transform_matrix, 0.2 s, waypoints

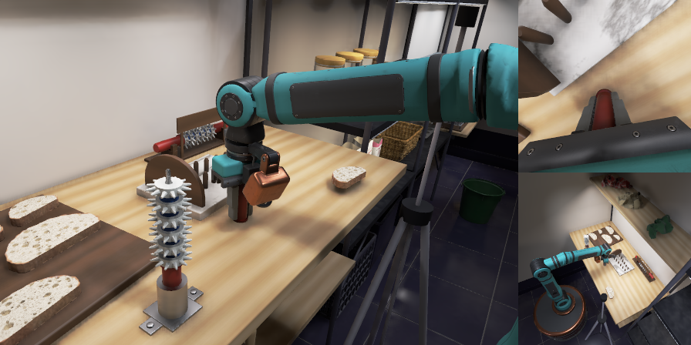R 577 -83 19, 0 0 -100, -53 -85 0, 25. Base. Camera 287 556 430, 34 -84 -42, -92 -40 6
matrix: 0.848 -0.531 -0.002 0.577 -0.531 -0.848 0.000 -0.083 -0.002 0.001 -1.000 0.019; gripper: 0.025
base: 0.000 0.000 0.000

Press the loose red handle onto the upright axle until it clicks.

matrix: 0.842 -0.539 0.004 0.576 -0.539 -0.842 0.002 -0.071 0.002 -0.004 -1.000 0.058; gripper: 0.000
base: 0.001 0.000 0.000
